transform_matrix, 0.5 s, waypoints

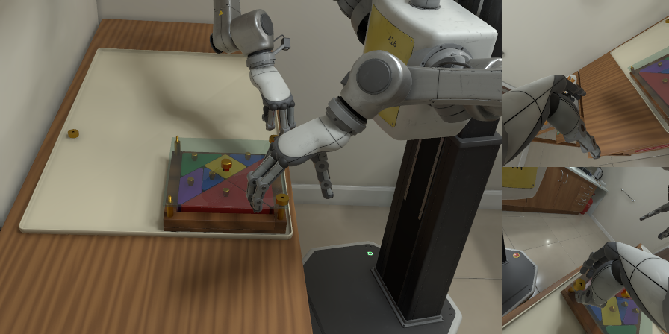R 377 36 108, 0 0 -100, -24 97 0, 35, tips 14 25 134, 25 76 135, 6 76 135, -11 43 71. L 472 424 234, 0 0 -100, -100 0 0, 104, tips 9 10 133, 25 -112 135, 6 -113 135, -11 -113 131. Base. Camera 749 1144 810, -23 -79 -57, -97 24 6
right matrix: -0.971 -0.240 -0.002 0.377 -0.240 0.971 0.001 0.036 0.002 0.001 -1.000 0.108; gripper: 0.035; thumb: 0.014 0.025 0.134; index: 0.025 0.076 0.135; middle: 0.006 0.076 0.135; ring: -0.011 0.043 0.071
left matrix: 0.000 -1.000 0.003 0.472 -1.000 0.000 -0.002 0.424 0.002 -0.003 -1.000 0.234; gripper: 0.104; thumb: 0.009 0.010 0.133; index: 0.025 -0.112 0.135; middle: 0.006 -0.113 0.135; ring: -0.011 -0.113 0.131
base: 0.000 0.000 0.000

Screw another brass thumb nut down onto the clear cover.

right matrix: -0.410 -0.912 -0.009 0.378 -0.912 0.410 -0.001 0.037 0.004 0.008 -1.000 0.108; gripper: 0.034; thumb: 0.015 0.025 0.134; middle: 0.007 0.076 0.135
left matrix: 0.000 -1.000 0.003 0.473 -1.000 0.000 -0.001 0.423 0.001 -0.003 -1.000 0.234
